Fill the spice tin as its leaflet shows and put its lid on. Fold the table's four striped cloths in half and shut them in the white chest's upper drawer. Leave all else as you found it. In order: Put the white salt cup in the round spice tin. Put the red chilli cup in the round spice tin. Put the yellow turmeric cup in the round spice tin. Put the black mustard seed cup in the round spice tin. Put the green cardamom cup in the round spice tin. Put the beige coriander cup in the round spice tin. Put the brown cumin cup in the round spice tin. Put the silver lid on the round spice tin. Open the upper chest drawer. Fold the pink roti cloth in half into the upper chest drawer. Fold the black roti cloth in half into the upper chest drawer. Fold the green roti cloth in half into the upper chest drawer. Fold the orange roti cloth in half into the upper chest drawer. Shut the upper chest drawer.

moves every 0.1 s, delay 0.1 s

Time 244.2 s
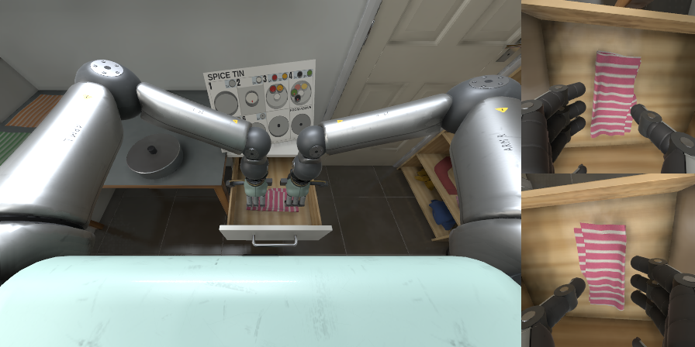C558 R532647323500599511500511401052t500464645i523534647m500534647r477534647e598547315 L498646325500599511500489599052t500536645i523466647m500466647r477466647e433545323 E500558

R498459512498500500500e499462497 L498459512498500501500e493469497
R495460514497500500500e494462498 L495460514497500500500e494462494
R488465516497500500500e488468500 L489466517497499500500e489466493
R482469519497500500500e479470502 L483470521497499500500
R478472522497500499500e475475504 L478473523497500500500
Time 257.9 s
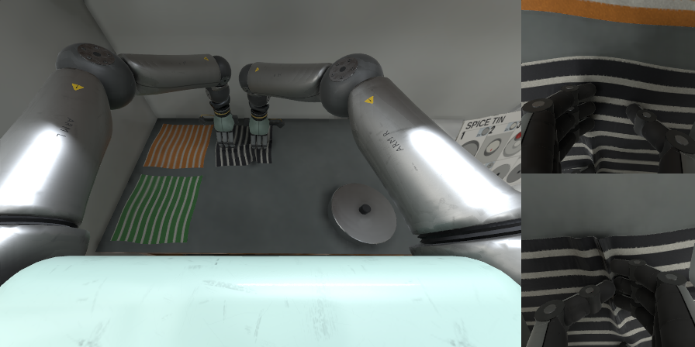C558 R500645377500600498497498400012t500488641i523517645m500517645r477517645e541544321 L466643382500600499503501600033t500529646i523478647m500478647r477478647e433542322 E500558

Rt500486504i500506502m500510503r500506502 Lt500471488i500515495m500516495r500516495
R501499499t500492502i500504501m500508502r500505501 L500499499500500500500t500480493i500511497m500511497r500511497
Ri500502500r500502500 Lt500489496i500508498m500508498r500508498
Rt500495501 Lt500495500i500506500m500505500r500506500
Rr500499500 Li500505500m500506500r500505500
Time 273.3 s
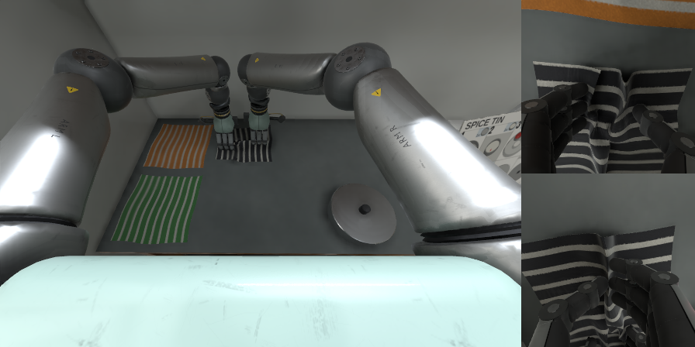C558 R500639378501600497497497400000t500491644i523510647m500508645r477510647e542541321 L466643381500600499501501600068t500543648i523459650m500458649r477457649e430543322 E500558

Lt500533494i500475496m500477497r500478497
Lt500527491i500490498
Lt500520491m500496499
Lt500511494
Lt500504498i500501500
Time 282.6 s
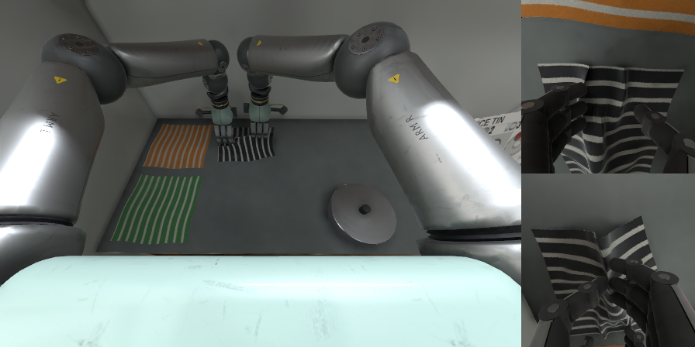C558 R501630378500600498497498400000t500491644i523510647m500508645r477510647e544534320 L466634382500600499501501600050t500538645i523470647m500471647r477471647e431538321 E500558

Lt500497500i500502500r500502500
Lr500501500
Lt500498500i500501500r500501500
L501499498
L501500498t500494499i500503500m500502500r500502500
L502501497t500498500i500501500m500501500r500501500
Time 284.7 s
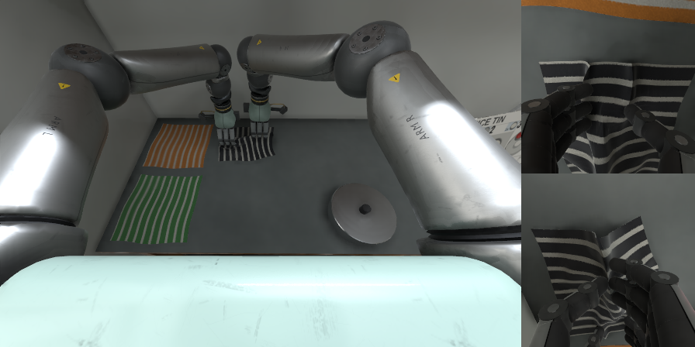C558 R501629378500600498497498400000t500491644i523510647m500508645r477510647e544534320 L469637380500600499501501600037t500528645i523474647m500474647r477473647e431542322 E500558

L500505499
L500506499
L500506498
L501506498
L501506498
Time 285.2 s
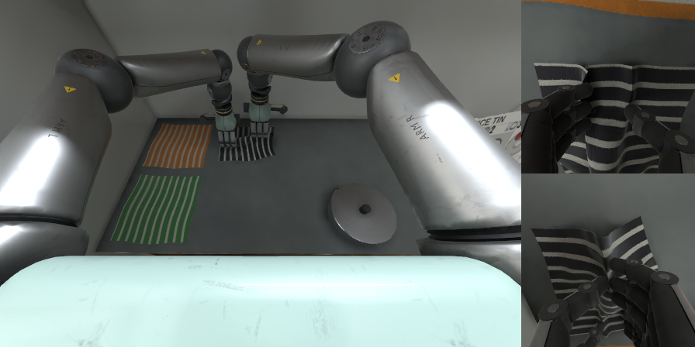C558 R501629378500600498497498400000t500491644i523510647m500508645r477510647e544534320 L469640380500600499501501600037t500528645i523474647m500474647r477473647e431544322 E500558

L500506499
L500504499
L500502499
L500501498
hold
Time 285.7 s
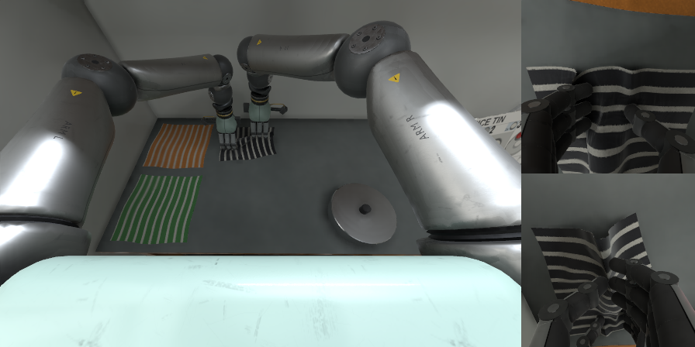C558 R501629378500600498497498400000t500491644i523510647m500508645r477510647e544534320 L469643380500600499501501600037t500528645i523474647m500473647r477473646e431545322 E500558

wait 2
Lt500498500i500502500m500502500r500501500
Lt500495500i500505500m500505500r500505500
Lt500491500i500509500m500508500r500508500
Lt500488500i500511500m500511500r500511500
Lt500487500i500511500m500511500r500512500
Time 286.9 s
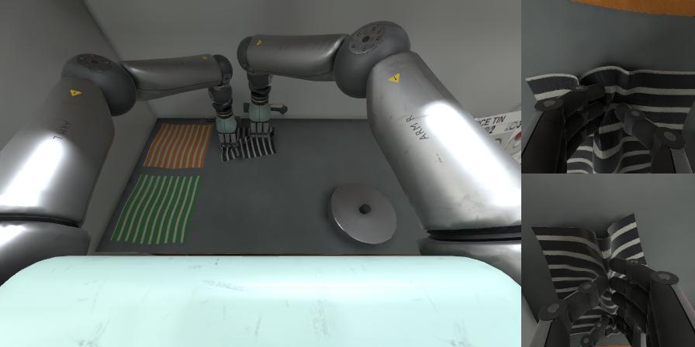C558 R501630378500600498497498400000t500491644i523510647m500508645r477510647e544534320 L469643381500600499501501600010t500516645i523488646m500488646r477487646e431545322 E500558

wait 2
Lt500497499i500502500m500502500
hold
Lr500503499
Lt500497499
Lt500497500i500499500m500504498r500502500
Lr500502500
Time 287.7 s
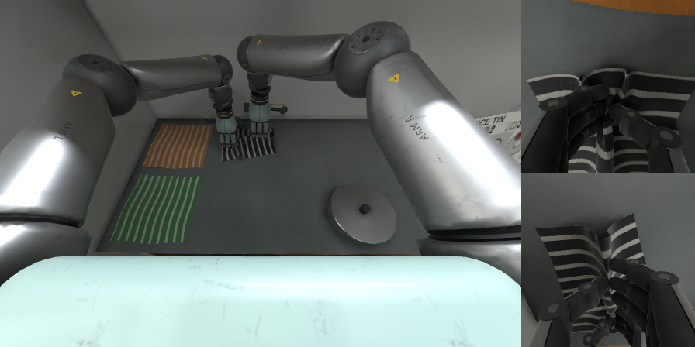C558 R501629378500600498497498400000t500491644i523510647m500508645r477510647e544534320 L469643380500600499501501600003t500510643i523492646m500490646r477489646e431545322 E500558

Lt500497500m500504498
Lt500496500i500499501m500504499
Lr500501501
hold
Lm500504498
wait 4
Lm500506498
L500500498
L500498498
L500496499
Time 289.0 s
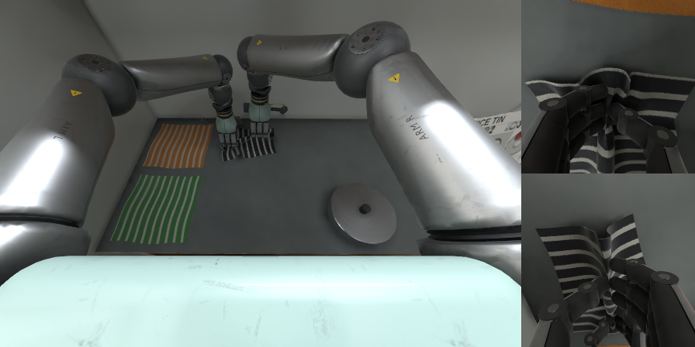C558 R501630378500600498497498400000t500491644i523510647m500508645r477510647e544534320 L469642380500600499501501600000t500509645i523490647m500492645r477490647e431545322 E500558

L500494499
L500493499
L500492498
L500492498
L500492499
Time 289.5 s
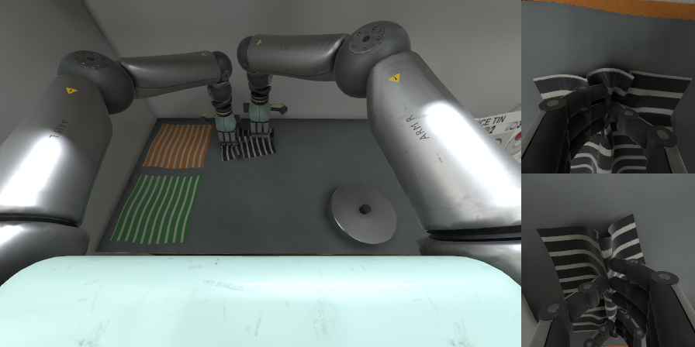C558 R501629378500600498497498400000t500491644i523510647m500508645r477510647e544534320 L469639380500600499501501600000t500509645i523490647m500492645r477490647e431543322 E500558

L500492499
L499490499
L499489499
L499488499
L499489499501500500500
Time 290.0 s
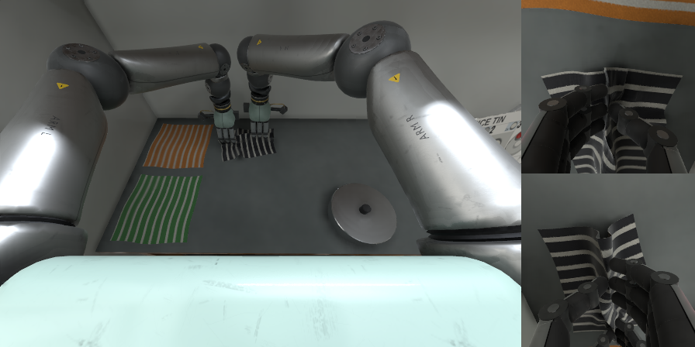C558 R501629378500600498497498400000t500491644i523510647m500508645r477510647e544534320 L468634380500600499501501600000t500509645i523490647m500492645r477490647e430540321 E500558

L499489499
L499489499
L499490499
L499492499e505493500
L500494499
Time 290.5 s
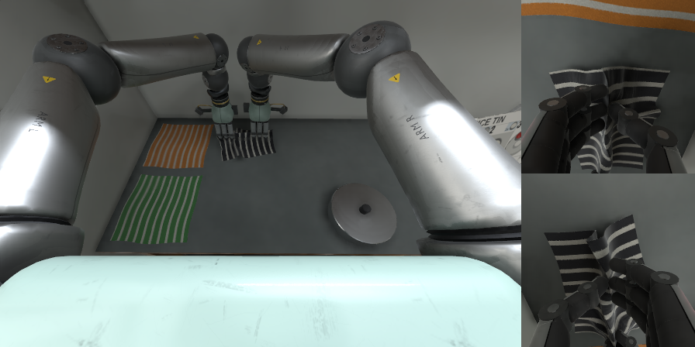C558 R501630378500600498497498400000t500491644i523510647m500508645r477510647e544534320 L467629381500600500501500600000t500509645i523490647m500492645r477490647e429537321 E500558

L501496499
hold
hold
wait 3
R501498498 L500498498
R501495498501500500500 L500495498501500500500
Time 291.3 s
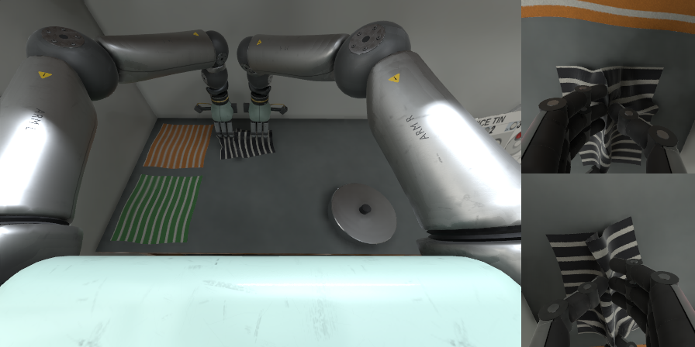C558 R501630378500600498497498400000t500491644i523510647m500508645r477510647e544534320 L467629381500600500501500600000t500509645i523490647m500492645r477490647e429536321 E500558

R502492498 L500492498e501493499
R502488497502500500500 L500488498501500500500e503490499
R502486497502500500500 L501486497502500500500e502489499
R502485497502499500500 L500485497502499500500
R502485497502499500500 L500484497502499500500
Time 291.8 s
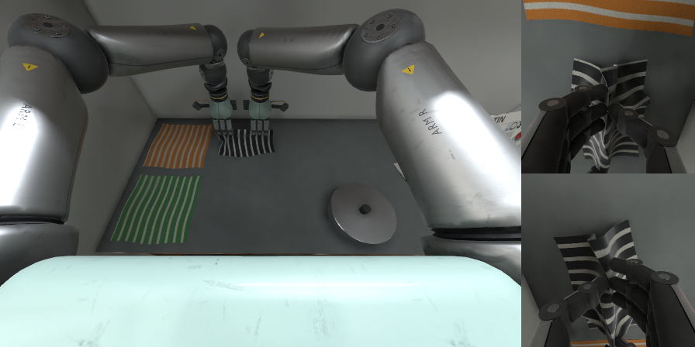C558 R501625377500600501497501400000t500491644i523510647m500508645r477510647e547529320 L467624380500600502501498600000t500509645i523490647m500492645r477490647e427530319 E500558

R502484497502500500500 L500484497
R502484497502500500500 L500484498501500500500
R502484496502499500500 L501484498502500500500e501488497
R502484496502499500500 L501484496502499500500e501484496
R504484494503499500500 L502484494502499500500e500486496
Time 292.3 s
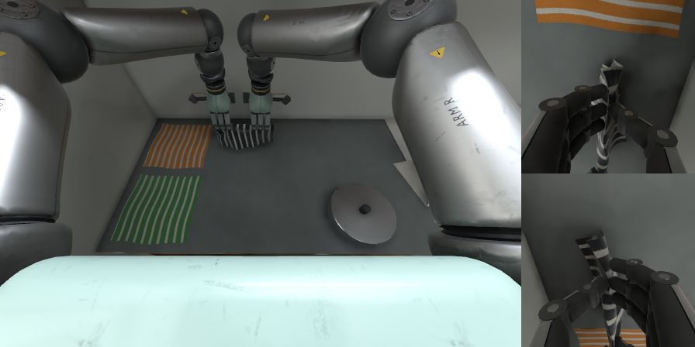C558 R502616376500600505499505400000t500491644i523510647m500508645r477510647e552523319 L467615380500600505500495600000t500509645i523490647m500492645r477490647e425523317 E500558

R505484491503499500500 L504484492502500500500
R509486487503500500500 L507485487503500501500
R511486483503500500500 L510486482504500500500
R513487480503499500500 L513486479504500500500
R514486478503499500500 L513486478503499500500e497487494
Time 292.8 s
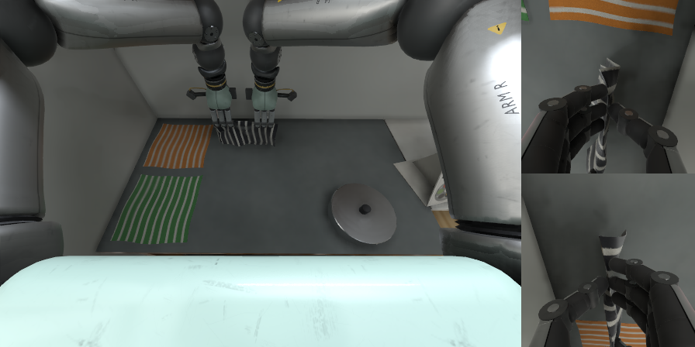C558 R506609370500599511500511401000t500491644i523510647m500508645r477510647e564516317 L471608373500599511500489599000t500509645i523490647m500492645r477490647e420518314 E500558

R515486477503500500500 L514487477503499500500e500483493
R515486478504500500500 L514486477504500500500e500485493
R515487477504499500500 L514486477504500500500
R514487478503499500500 L514487478503500500500
R514487478503500500500e520488489 L513487478503499500500
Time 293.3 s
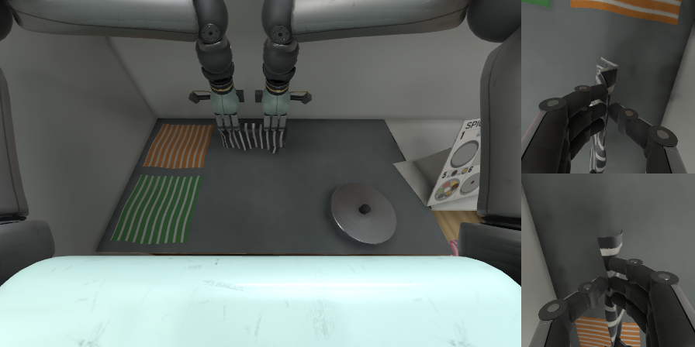C558 R514601358500598518501518402000t500491644i523510647m500508645r477510647e578510312 L479600361500598518499482598000t500509645i523490647m500492645r477490647e419510310 E500558

R513487478504500500500e518483486 L513486478504499500500e504485493
R513487479504499500500e515481484 L513486478504500500500e507480491
R513487479503499500500e515485485 L513487478503500500500e508483492
R511490483502500500500 L510490482502500500500
R508492488502500500500 L507493488501500500500
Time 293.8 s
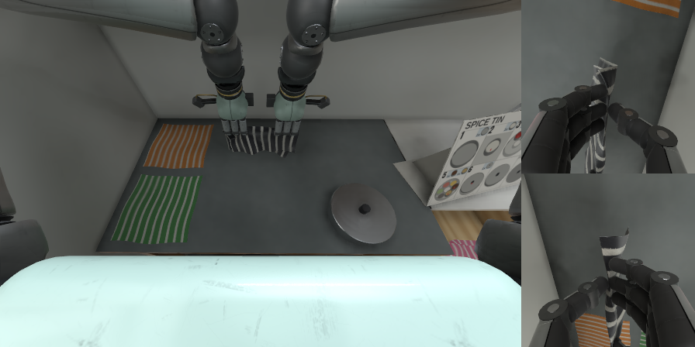C558 R521594348499597525502525403000t500491644i523510647m500508645r477510647e587502305 L486593351499597525498475597000t500509645i523490647m500492645r477490647e421502306 E500558

R504495493 L504496493501500500500
R501498497 L502498497
R500499498 L500499498
hold
hold
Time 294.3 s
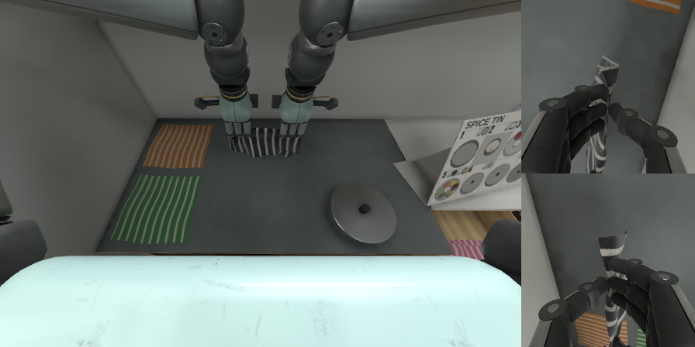C558 R523593346499597526502526403000t500491644i523510647m500508645r477510647e589501303 L487592349499597526498474597000t500509645i523490647m500492645r477490647e422501305 E500558

L500499499
hold
hold
R499500500
hold
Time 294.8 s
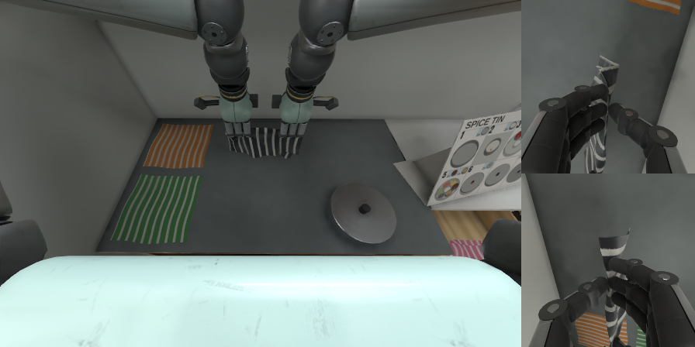C558 R522593346499597526502526403000t500491644i523510647m500508645r477510647e589501304 L487592349499597526498474597000t500509645i523490647m500492645r477490647e421501305 E500558

hold
hold
L499499499
hold
hold
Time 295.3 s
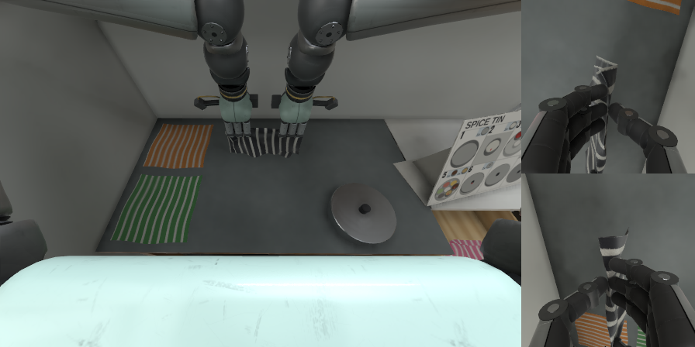C558 R522593346499597526502526403000t500491644i523510647m500508645r477510647e589501304 L487592349499597526498474597000t500509645i523490647m500492645r477490647e421501305 E500558

hold
hold
hold
hold
hold
B499499500
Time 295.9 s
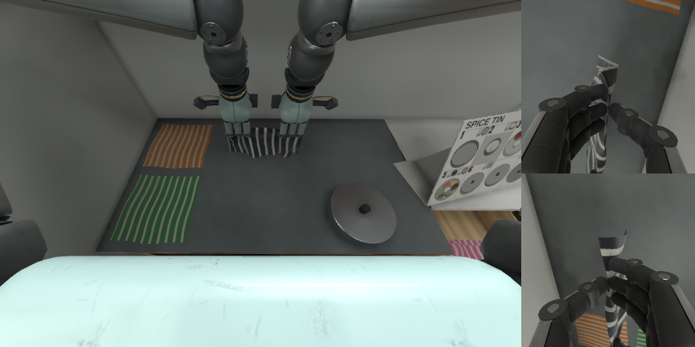C558 R522593346499597526502526403000t500491644i523510647m500508645r477510647e589501304 L487592349499597526498474597000t500509645i523490647m500492645r477490647e421501305 E500558

B495493500
B489483501
B482473502
L505498497 B476464502
B471457502
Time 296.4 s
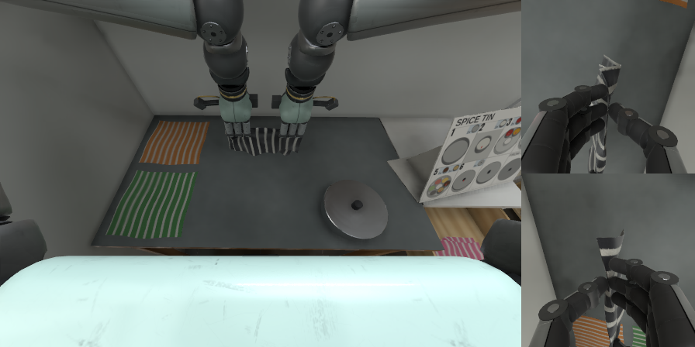C558 R523593346500597525502525403000t500491644i523510647m500508645r477510647e591501303 L487592348500597525498475597000t500509645i523490647m500492645r477490647e423501305 E500558

B468452502
B465447502
B464446503
B465446503
L500499499 B465447502
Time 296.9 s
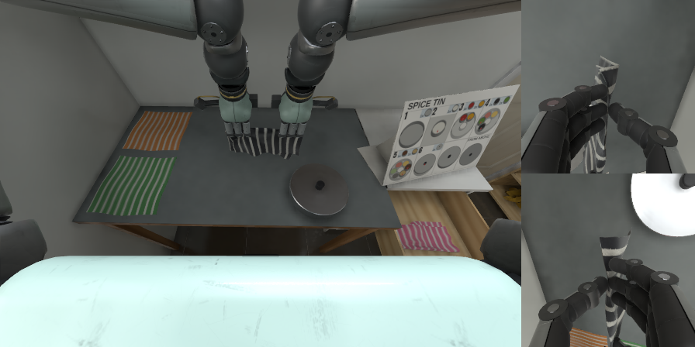C558 R522593346499597526502526403000t500491644i523510647m500508645r477510647e586501306 L487592349499597526498474597000t500509645i523490647m500492645r477490647e419501308 E500558

B468452502
B471456502
B476464502
B482472501
B488481501
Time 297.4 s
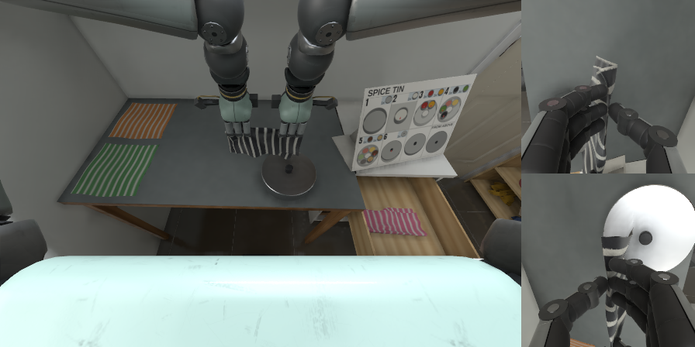C558 R522593347499597526502526403000t500491644i523510647m500508645r477510647e587501305 L486592349499597526498474597000t500509645i523490647m500492645r477490647e419501307 E500558

B494491501
B498496500
B499492499
B498484500
B497475500
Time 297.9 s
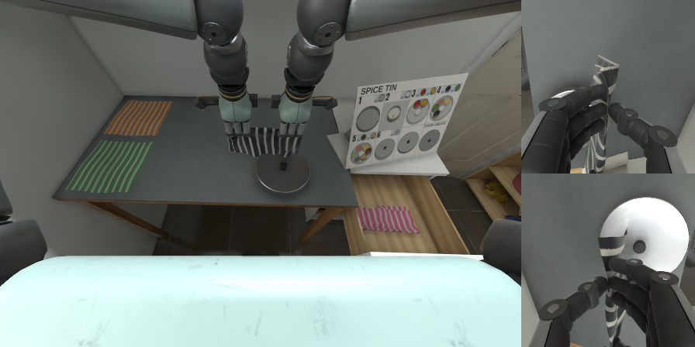C558 R523593346500597525502525403000t500491644i523510647m500508645r477510647e591501303 L487593349500597525498475597000t500509645i523490647m500492645r477490647e423501305 E500558

B495466500
B494458500
B494453500
B493447499
B492444500
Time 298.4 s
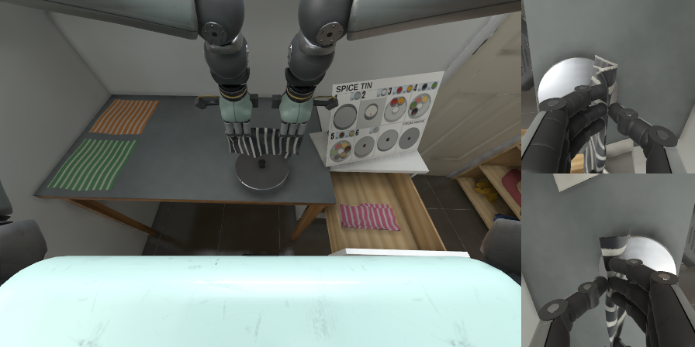C558 R522593346500597526502526403000t500491644i523510647m500508645r477510647e586501304 L487592349500597526498474597000t500509645i523490647m500492645r477490647e419501306 E500558

B492439500
B491435500
B491431499
B491432499
B491430499
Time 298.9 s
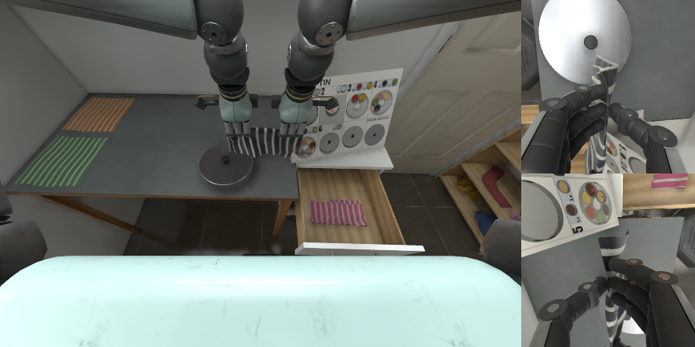C558 R522593346499597526502526403000t500491644i523510647m500508645r477510647e585501304 L487592349499597526498474597000t500509645i523490647m500492645r477490647e417501306 E500558

B490430500
B491431500
B491433499
B491437499
B492440500
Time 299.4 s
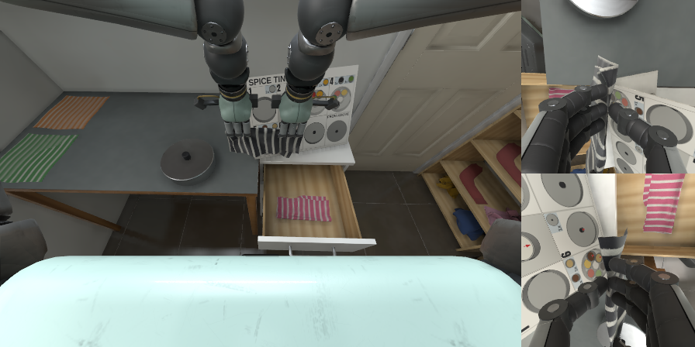C558 R522593346499597526502526403000t500491644i523510647m500508645r477510647e588501304 L487592349499597526498474597000t500509645i523490647m500492645r477490647e421501306 E500558

B493444500
B493450500
B494457500
B495464500
B496471500
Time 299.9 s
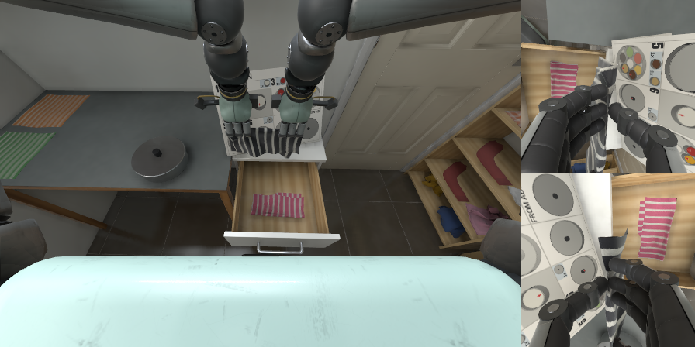C558 R522593346499597526502526403000t500491644i523510647m500508645r477510647e586501304 L486592349499597526498474597000t500509645i523490647m500492645r477490647e419501306 E500558

B497479499
B498487500
hold
hold
hold
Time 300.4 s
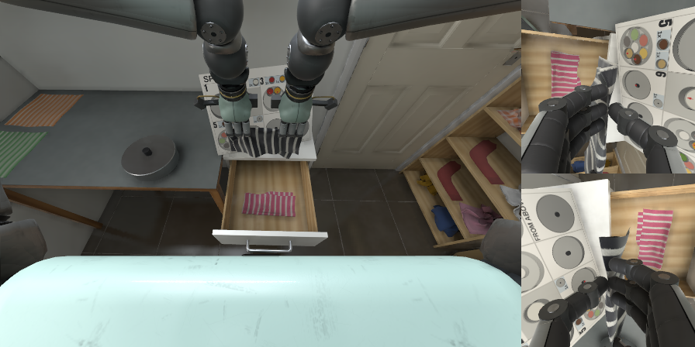C558 R522593346499597526502526403000t500491644i523510647m500508645r477510647e589501304 L487592349499597526498474597000t500509645i523490647m500492645r477490647e421501306 E500558

hold
hold
hold
hold
hold
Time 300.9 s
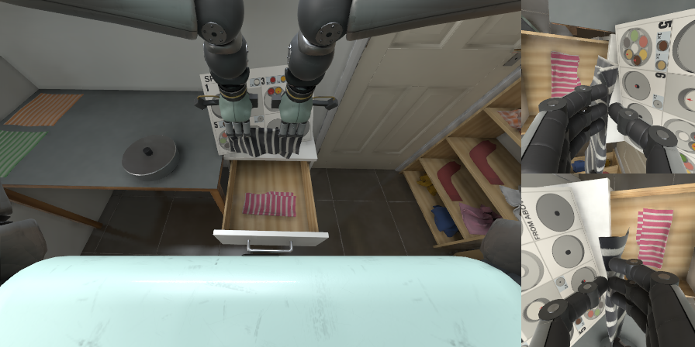C558 R522593346499597526502526403000t500491644i523510647m500508645r477510647e589501304 L487592349499597526498474597000t500509645i523490647m500492645r477490647e421501306 E500558

hold
hold
hold
hold
hold
hold
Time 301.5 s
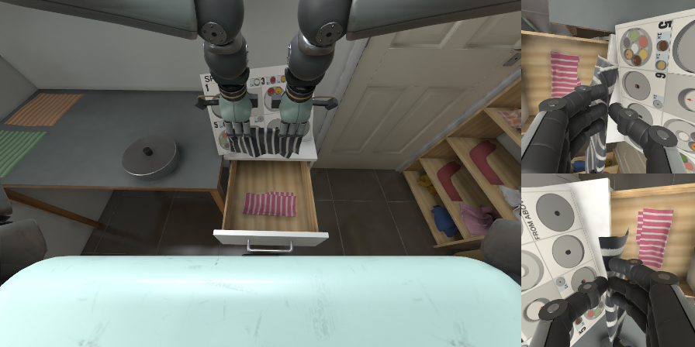C558 R522593346499597526502526403000t500491644i523510647m500508645r477510647e589501304 L487592349499597526498474597000t500509645i523490647m500492645r477490647e421501306 E500558

hold
R500501499 L500500499
R501503498 L501503498
R503511498 L503512498
R505520497500501500500 L505521498500501500500
R507528497 L507528497
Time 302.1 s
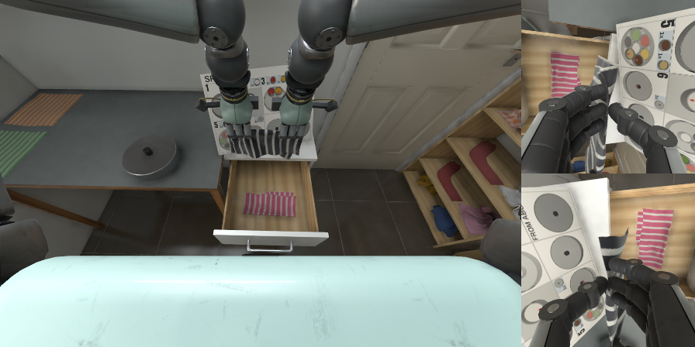C558 R524598346500597526502526403000t500491644i523510647m500508645r477510647e590504305 L488597349500597525499475597000t500509645i523490647m500492645r477490647e423504308 E500558

R508533497500501500500 L508533496500501500500
R509536496500502501500 L509536496501502500500
R509535496e504519509 L508535497e514519512
R508536495501501500500e501519509 L507536496500501500500e515519512
R507535496e500519509 L507535497500501500500
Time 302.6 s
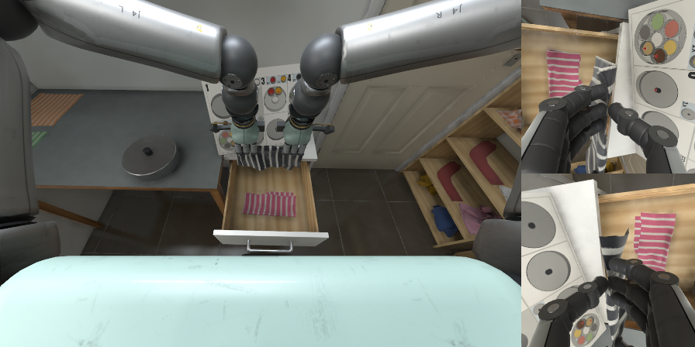C558 R528616344500597525499525403000t500491644i523510647m500508645r477510647e592514310 L492615347500597526501474597000t500509645i523490647m500492645r477490647e429513314 E500558

R504536498500501500500 L505536498500501500500
R502537500 L502537499
R501536500 L500536500
R500536500 L499536500
R500535500499500500500 L500535499499500500500
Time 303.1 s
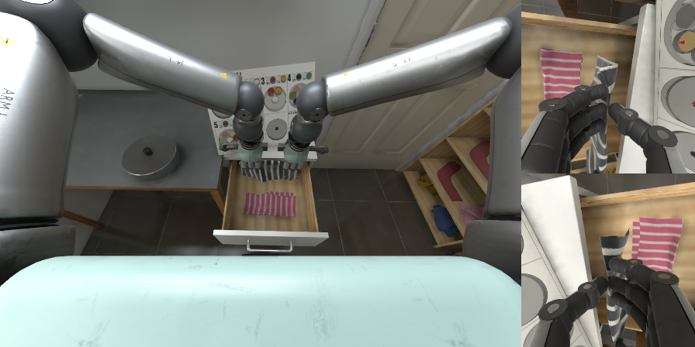C558 R529636344500597525498525403000t500491644i523510647m500508645r477510647e590526315 L494635347499597525502475597000t500509645i523490647m500492645r477490647e434526320 E500558

R500536500 L500536499
R500535500e493523507 L500535499e507522505
R500534498 L500534498
R500528496e499526504 L500528495
R500523492e503527502 L499523492
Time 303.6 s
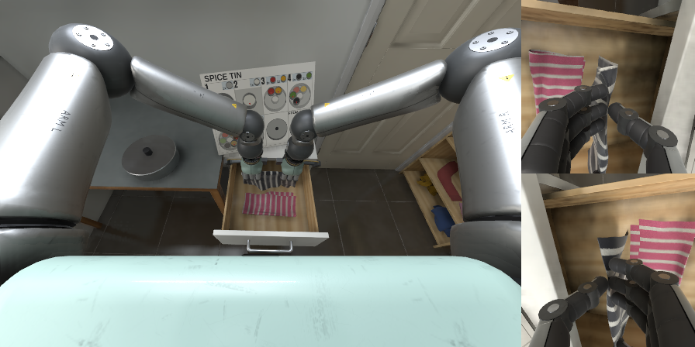C558 R529655344500597524498524403000t500491644i523510647m500508645r477510647e587540319 L494655347499597524502476597000t500509645i523490647m500492645r477490647e438539322 E500558

R500518490e503523501 L499518490
R500516488 L500516488
R499513488 L500513487
R499512486 L499512486
R499511486501500500500 L499511486501500499500e496515501
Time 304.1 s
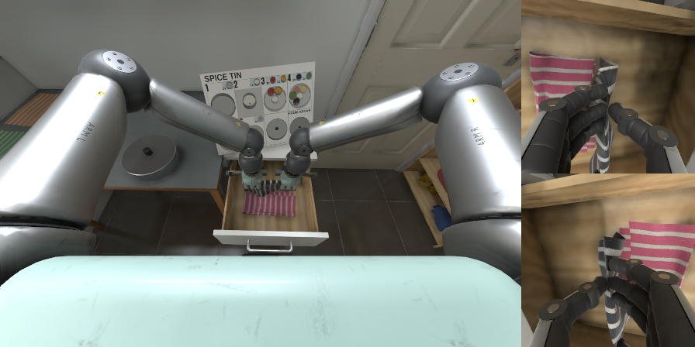C558 R529665339500597524498524403000t500491644i523510647m500508645r477510647e588549319 L494664342499597525502476597000t500509645i523490647m500492645r477490647e439545323 E500558

R499511485 L499510485e492519500
R499510486501500500500e503515499 L499509486501500500500e495518500
R499510485e506520497 L500510486e501512501
R500509486501500500500e504517497 L500509485e503508501
R500510485 L500510484501500500500e504509500
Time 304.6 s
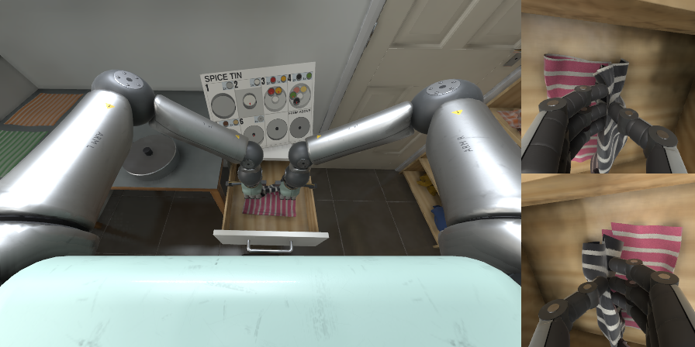C558 R529671331500597526498526403000t500491644i523510647m500508645r477510647e589557319 L494671334500597526501474597000t500509645i523490647m500492645r477490647e438553323 E500558

R499509485501500500500 L500509485e503509500
R499510484 L499510485501500500500e503512499
R499509484501500500500 L499509485e503511499
R500509485 L499509484
R500509485 L499508485e498515498
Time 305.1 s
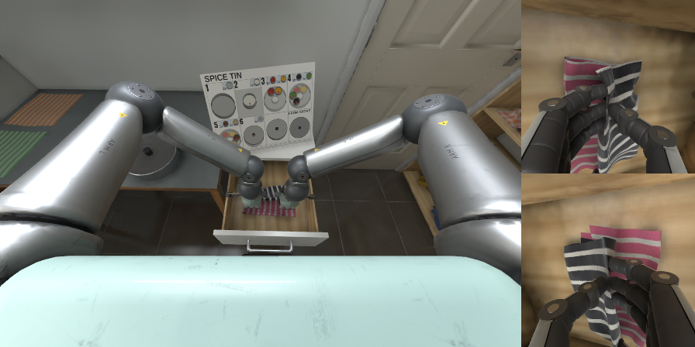C558 R529676323500596527498527404000t500491644i523510647m500508645r477510647e587562318 L494676326500596527501473596000t500509645i523490647m500492645r477490647e440559323 E500558

R499508484e502515497 L499508484e494520497
R499507483e506520494 L499508484501500500500e497517497
R500508484e504517495 L500507484
R500507487e500511497 L500506486
R499505489 L500505489
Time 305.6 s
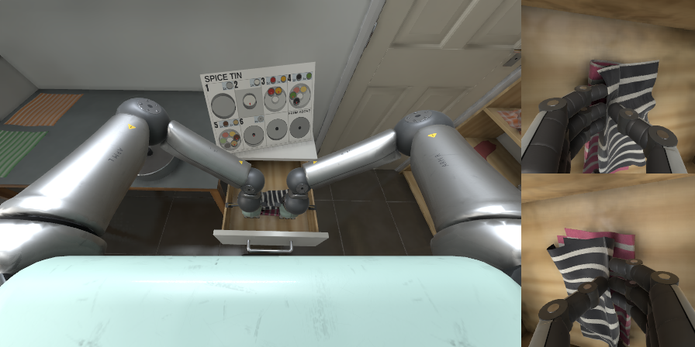C558 R529682314500596527498527404000t500491644i523510647m500508645r477510647e588570317 L493681318499596528501472596000t500509645i523490647m500492645r477490647e440566322 E500558

R499502493 L500503493
R500501496 L499501496
hold
R500500499
hold
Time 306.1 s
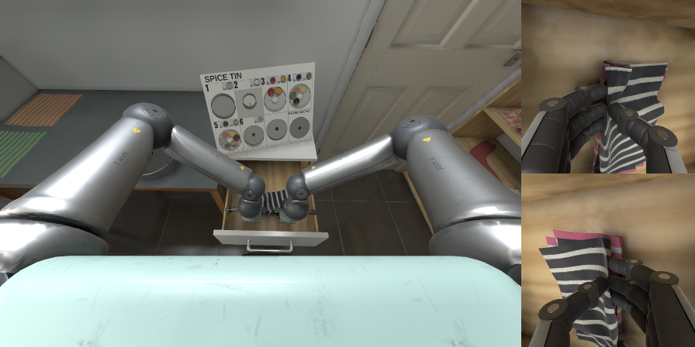C558 R529683313500596527498527404000t500491644i523510647m500508645r477510647e588571316 L493682316500596528502472596000t500509645i523490647m500492645r477490647e440568321 E500558

hold
Rt500496501i500501500m500503502r500501500 L500500499t500503500i500499500m500497501r500499500
R499499499t500491501i500504500m500508502r500505500 L500500498499500500500t500508500i500496500m500493502r500496500
R499499497498500500500t500486500i500508500m500513502r500508500 L500499497498500500500t500513500i500492500m500488502r500492500
R500499496497500500500t500487500i500510500m500512500r500511500 L500499497497500500500t500513500i500490500m500488501r500490500
R500499496497500500500t500488500i500512500m500511500r500512500 L499499496497500500500t500512500i500488500m500489500r500488500
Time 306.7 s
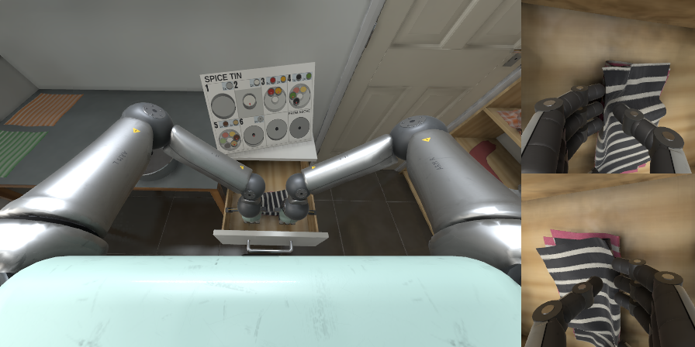C558 R529683312500597524498524403023t500479645i523518646m500520647r477518647e588571316 L493682315499597524501476597022t500521645i523482647m500481647r477482647e440567321 E500558

R500500496496500500500t500491500i500510500m500508500r500510500 L499500495496500500500t500509500i500489500m500491499r500489500
R499500495496500500500m500505500 L500500495496500500500t500506500i500493500r500493500
R499500495496500500500 L500500495496500500500
R499500495496500500500 L500499495496500500500
R500499496496500500500 L500499496496500500500
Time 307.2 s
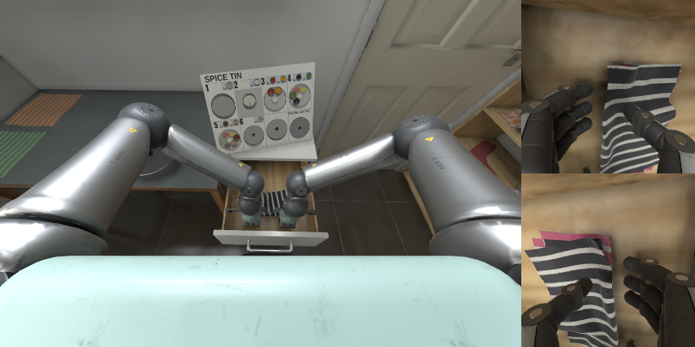C558 R529683310500598518498518402036t500472645i523526647m500526647r477526647e589571316 L493682313499598518501482598037t500528645i523474647m500474646r477474647e438567321 E500558

R500496496496500500500 L499497497497500500500
R500493498497500500500 L499493498497500500500
R499489501498500500500 L500488501
R500485504 L500485503498500500500
R500483505499500500500 L500483505
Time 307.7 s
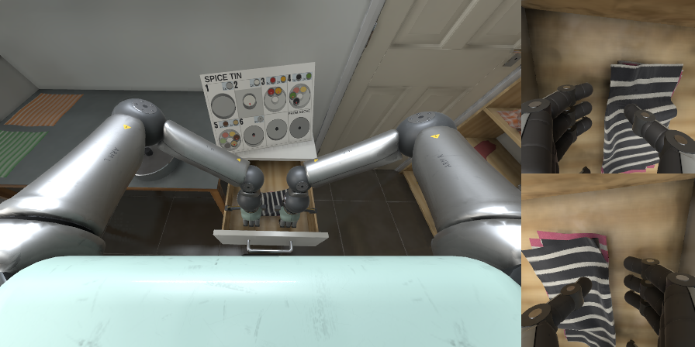C558 R529679310500599513498513401037t500472645i523526647m500526647r477526647e590568317 L493678313500599513501487599037t500528645i523474647m500473646r477474647e436564322 E500558

R500483504498500500500 L499483505499500500500
R499482504 L500483504499500500500
R500485503499500499500 L500485504499500500500
R500490502 L500490502499500500500
R499495501 L500495501
